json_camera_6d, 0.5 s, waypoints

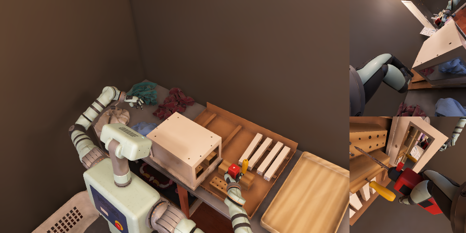R 309 277 1358, 69 -32 65, -72 -44 55, 13, tips 10 20 106, 19 51 100, 4 40 97. L -196 -47 1630, 55 64 54, -83 33 45, 0, tips 18 -37 67, 15 -40 104, 5 -37 62. Base. Camera 1373, -9 -72 -69
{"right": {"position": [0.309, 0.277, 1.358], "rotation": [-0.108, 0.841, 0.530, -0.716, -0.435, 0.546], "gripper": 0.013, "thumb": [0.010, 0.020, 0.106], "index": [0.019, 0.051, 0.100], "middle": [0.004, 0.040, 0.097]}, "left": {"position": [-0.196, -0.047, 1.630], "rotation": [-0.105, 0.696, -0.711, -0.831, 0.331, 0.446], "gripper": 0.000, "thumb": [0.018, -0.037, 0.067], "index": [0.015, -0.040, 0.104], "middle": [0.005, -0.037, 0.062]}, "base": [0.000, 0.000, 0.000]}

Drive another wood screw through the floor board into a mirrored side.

{"right": {"position": [0.310, 0.283, 1.366], "rotation": [-0.110, 0.842, 0.528, -0.716, -0.436, 0.546], "gripper": 0.000, "thumb": [0.012, 0.042, 0.102], "index": [0.016, 0.029, 0.089], "middle": [0.004, 0.027, 0.088]}, "left": {"position": [-0.196, -0.047, 1.630], "rotation": [-0.107, 0.696, -0.710, -0.831, 0.329, 0.447], "gripper": 0.000, "thumb": [0.018, -0.037, 0.067], "index": [0.015, -0.039, 0.105], "middle": [0.004, -0.036, 0.062]}, "base": [0.000, 0.000, 0.000]}
